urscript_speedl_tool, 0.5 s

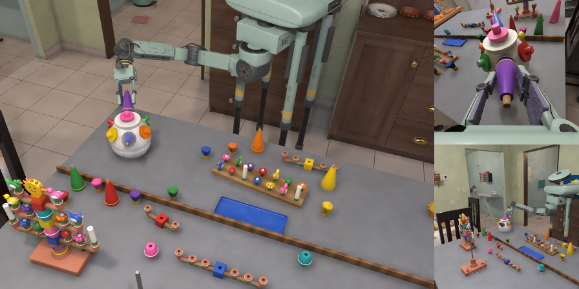R -343 934 1318, 14 54 -83, -98 22 -3, 39. Base. Camera 1085, 2 66 75, 100 -3 0

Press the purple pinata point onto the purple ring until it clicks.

speedl(in_tool([0.001, 0.000, 0.023, 0.00, 0.00, 0.00]), a=5)
rq_move(177)
set_base([0.000, 0.000, 0.000])
